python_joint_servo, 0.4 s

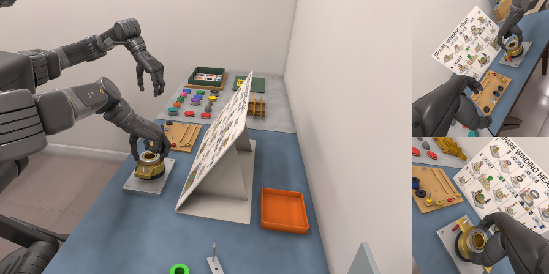R joints 118 26 -106 117 64 -68 85, 477 -17 75, 0 0 -100, 97 24 0, 54, tips 14 11 124, 24 79 125, 6 80 125, -10 40 60, -21 40 54. L joints 92 76 -60 121 94 -75 11, 434 274 162, 0 0 -100, -81 58 0, 61, tips 15 -9 124, 24 -85 126, 6 -85 125, -10 -40 66, -21 -40 59. Torso joints 193. Base. Camera 619 -703 533, 2 87 -50, 100 -1 3
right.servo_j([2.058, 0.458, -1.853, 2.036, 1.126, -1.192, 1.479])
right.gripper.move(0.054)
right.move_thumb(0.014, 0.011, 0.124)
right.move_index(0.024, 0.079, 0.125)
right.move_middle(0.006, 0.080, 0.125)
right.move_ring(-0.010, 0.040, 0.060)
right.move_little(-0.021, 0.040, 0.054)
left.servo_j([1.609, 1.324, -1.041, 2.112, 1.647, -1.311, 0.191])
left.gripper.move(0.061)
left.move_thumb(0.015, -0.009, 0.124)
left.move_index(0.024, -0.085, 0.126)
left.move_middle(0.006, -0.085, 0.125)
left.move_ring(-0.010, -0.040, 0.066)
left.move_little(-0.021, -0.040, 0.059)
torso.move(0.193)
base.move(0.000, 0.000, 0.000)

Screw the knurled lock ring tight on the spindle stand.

right.servo_j([2.061, 0.186, -1.841, 1.841, 1.327, -1.676, 2.208])
right.gripper.move(0.039)
right.move_thumb(0.015, 0.023, 0.123)
right.move_index(0.023, 0.071, 0.124)
right.move_middle(0.006, 0.072, 0.124)
right.move_ring(-0.010, 0.041, 0.057)
right.move_little(-0.021, 0.040, 0.052)
left.move_little(-0.022, -0.040, 0.059)
